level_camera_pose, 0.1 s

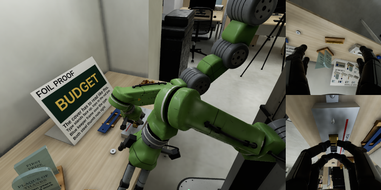R -38 593 636, 19 86 47, -92 -1 38, 9, tips 18 -11 146, 18 14 146, -18 5 145, -18 -4 145. L -52 434 261, -47 88 -1, 1 0 -100, 126, tips 18 74 147, 18 -74 147, -18 -74 147, -18 74 147. Base. Camera 1478, -1 57 82, 100 1 0
R490648409519586547408499538009t500500500i500500500m500500500r500500500 L487608315453588499501500400126t500500500i500500500m500500500r500500500 B500500500

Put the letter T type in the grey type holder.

R490650409518587546408499538000t500526485i500462477m500466475r500535475
